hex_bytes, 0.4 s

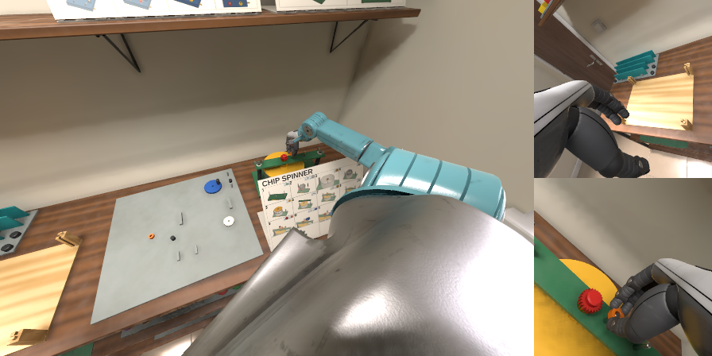R 114 520 633, 0 100 0, -32 0 95, 11, tips 15 34 124, 24 58 125, 6 61 125. L -558 240 -122, 0 100 0, 89 0 -45, 60, tips 15 -9 125, 23 -84 126, 7 -85 126. Base. Head -49 48. Camera 703, 0 74 67, 100 0 0

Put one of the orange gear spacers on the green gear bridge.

7FF8028AA800800800FFF8008008008008008008008008008008008008008008005F7800800800800800800800800800800800800800800
